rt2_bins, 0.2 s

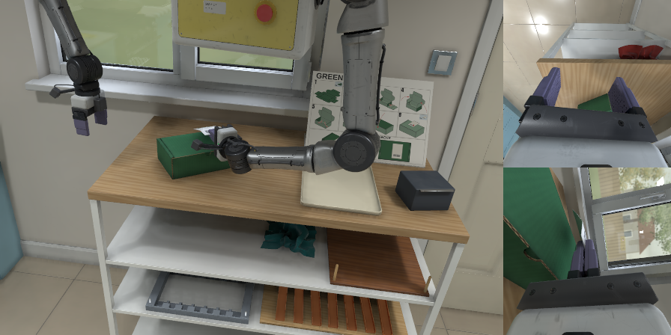R 156 129 125, 72 70 0, 0 0 100, 0. L 31 480 137, 0 1 -100, 100 0 0, 80. Base. Camera -961 -282 659, 85 22 -48, 28 -96 6

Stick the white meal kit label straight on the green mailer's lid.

0 115 142 125 128 128 128 255 128 128 128 128 128 128 38 128 128 128
